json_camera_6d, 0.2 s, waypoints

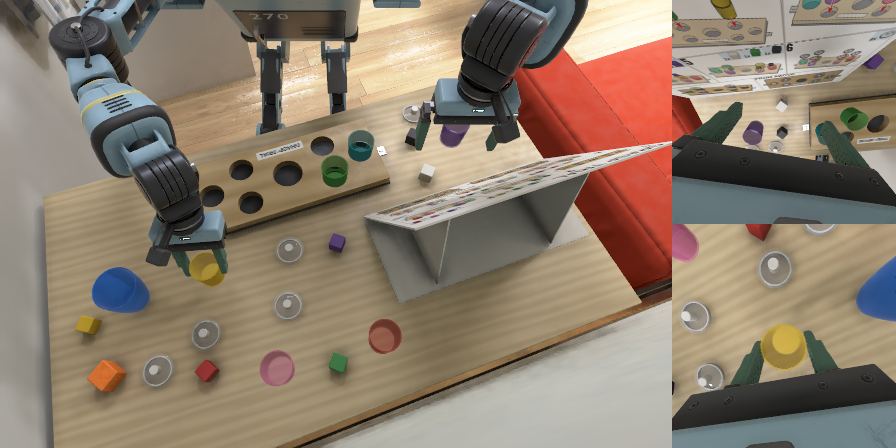R -241 80 715, 4 69 72, -100 8 -2, 55. L 201 -138 651, 0 41 91, -100 -1 1, 110. Base. Camera 732, -1 -41 -91
{"right": {"position": [-0.241, 0.080, 0.715], "rotation": [0.072, 0.716, -0.695, -0.997, 0.076, -0.025], "gripper": 0.055}, "left": {"position": [0.201, -0.138, 0.651], "rotation": [-0.012, 0.911, -0.412, -1.000, -0.009, 0.007], "gripper": 0.110}, "base": [0.000, 0.000, 0.000]}

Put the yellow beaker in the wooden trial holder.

{"right": {"position": [-0.239, 0.068, 0.702], "rotation": [0.071, 0.715, -0.696, -0.997, 0.076, -0.024], "gripper": 0.045}, "left": {"position": [0.201, -0.138, 0.651], "rotation": [-0.011, 0.911, -0.412, -1.000, -0.009, 0.007], "gripper": 0.110}, "base": [0.000, 0.000, 0.000]}
